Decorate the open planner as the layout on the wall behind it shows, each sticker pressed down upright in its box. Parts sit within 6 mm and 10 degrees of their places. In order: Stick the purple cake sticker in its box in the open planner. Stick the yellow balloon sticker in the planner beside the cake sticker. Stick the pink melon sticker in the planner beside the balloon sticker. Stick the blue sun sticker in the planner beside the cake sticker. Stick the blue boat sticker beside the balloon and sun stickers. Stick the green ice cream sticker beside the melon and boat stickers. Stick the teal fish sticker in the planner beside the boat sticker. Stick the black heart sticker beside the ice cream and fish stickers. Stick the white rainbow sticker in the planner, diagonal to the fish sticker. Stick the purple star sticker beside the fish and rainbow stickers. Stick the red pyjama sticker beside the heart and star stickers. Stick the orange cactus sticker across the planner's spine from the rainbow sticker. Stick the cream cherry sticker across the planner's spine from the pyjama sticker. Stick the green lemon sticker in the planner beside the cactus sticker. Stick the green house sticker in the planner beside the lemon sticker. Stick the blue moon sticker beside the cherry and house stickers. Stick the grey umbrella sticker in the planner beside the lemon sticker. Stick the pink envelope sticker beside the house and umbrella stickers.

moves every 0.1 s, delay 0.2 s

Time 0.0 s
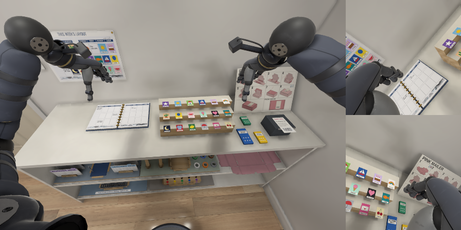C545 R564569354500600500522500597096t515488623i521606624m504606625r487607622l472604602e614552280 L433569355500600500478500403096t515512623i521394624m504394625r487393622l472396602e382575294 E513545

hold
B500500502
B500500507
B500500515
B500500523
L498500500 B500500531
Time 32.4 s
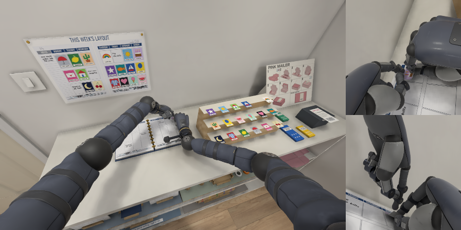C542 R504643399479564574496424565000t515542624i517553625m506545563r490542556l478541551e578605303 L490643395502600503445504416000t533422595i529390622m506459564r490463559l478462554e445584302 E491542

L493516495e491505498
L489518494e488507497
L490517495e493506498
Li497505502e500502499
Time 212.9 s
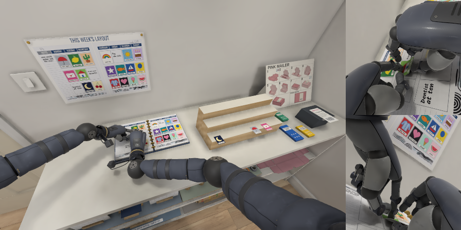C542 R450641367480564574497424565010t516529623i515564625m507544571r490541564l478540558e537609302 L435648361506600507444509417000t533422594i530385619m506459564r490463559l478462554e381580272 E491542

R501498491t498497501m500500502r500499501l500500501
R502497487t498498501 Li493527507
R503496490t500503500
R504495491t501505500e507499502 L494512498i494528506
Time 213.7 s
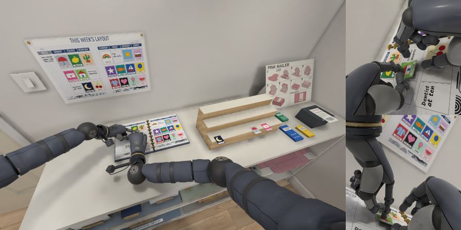C542 R453637359480564574497424565011t515528625i515564625m507544574r490540566l478539560e543610302 L436647362506600507445509417000t533422594i527392622m506459564r490463559l478462554e382580273 E491542

R552492490499497499500e557494502 L504494492i499505500
R554492491499498499500e557491498 L503501490i502490498
R554493492499498499500e556488495 L499511491i504479497
R554494492499498499500e556485492 L496516495i505481496
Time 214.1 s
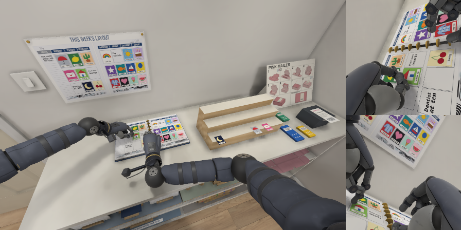C542 R472633353479566572493426567010t515529625i515564625m507544574r490540566l478539560e564608304 L438643360503600504445505417000t533422595i523415626m506459564r490463559l478462554e381577273 E491542

R553495492499498498500e555482489 L496514496i503492499
R553495493498498498500e553479486 L499510498i502494498
R553495495498498499500e553476482 L503501500i502495498
R553495495498498499500e551473478 L507493500i502495498
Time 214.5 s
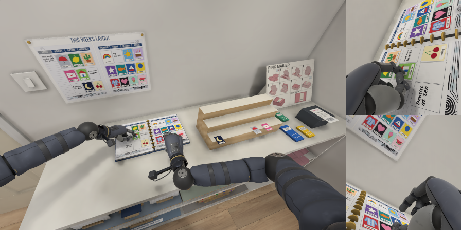C542 R495631350478568570489427568010t515529625i515564625m507544574r490540566l478539560e589602301 L437646359504600505445506417000t533422594i528393622m506459564r490463559l478462554e380578272 E491542

R553494493499498499500e549470474 L508491495
R553493491499498499500e547466471 L505496489i500500501
R553493491499498499500 L499507489i499502501
R553493492499498499500 L495514493
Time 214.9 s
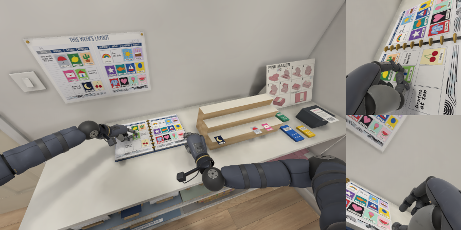C542 R518628346477570567486429569010t515529625i515564625m507544574r490540566l478539560e611590291 L439644357503600503445504417000t533422594i530388620m506459564r490463559l478462554e380577271 E491542

R553494492498497498500 L496512497
R552494493 L498506499
R549496495499498499500 L502499501
R542499496498497499500 L504491502i499505502
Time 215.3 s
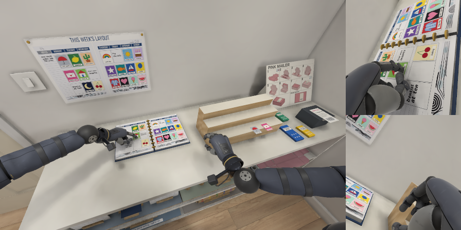C542 R541625343476572565482431570010t515529625i515564625m507544574r490540566l478539560e628574276 L438647354503600504445505417000t533422594i530386620m506459564r490463559l478462554e379578270 E491542

R529502500 L503488502i499505502
R516504502499499499500 L501488501
R506503502 L499493500i501500500
Li501499499
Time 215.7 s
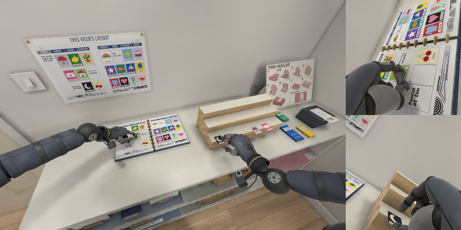C542 R559624341475574563479432571010t515529625i515564625m507544574r490540566l478539560e635561262 L439644354503600503445504417000t533422594i528390622m506459564r490463559l478462554e379577270 E491542

hold
hold
R498509506501499500500 L500498499
R496517512503499500500 L498495498
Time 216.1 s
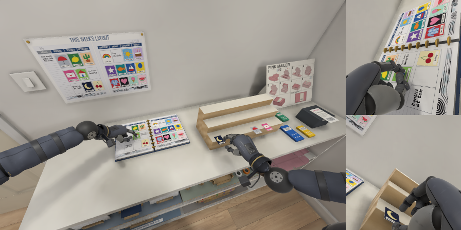C542 R560625341475574562478433571010t515529625i515564625m507544574r490540566l478539560e635560261 L439642354502600503445504417000t533422594i529390621m506459564r490463559l478462554e379576270 E491542

R496516514503499501500 L496493497
R496510513503500501500t500505499i500497500 L494492495
R497504509i500496500 L491493492500500501500
Rt500505500i500496500 L489494490
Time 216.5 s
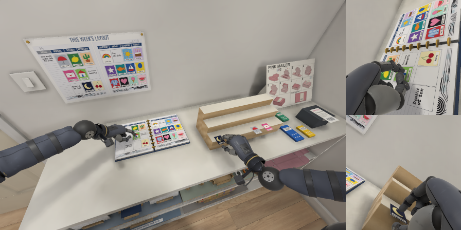C542 R559631346473572565477430568010t515529625i515564625m507544574r490540566l478539560e634565265 L438640353502600503445504417000t533422594i529390621m506459564r490463559l478462554e378576269 E491542

R500500500t500503500i500496500 L489497490
R500500499t500503500i500496500 L490499491
R501500498t500504500i500496500 L492500493
R501499498t500504500i501495500 L495500495
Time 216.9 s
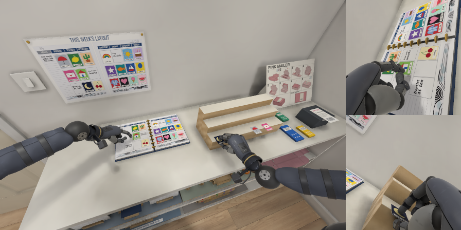C542 R558631348474571566478429567002t515535624i516559625m507544574r490540566l478539560e633567268 L433638349501600503445503417000t533422594i529390621m506459564r490463559l478462554e375574265 E491542

R501498497t500504500i501495500 L498500497
Rt500504500i501495500
R500498499t500504500i500500499
R500498499t500501500i500496499
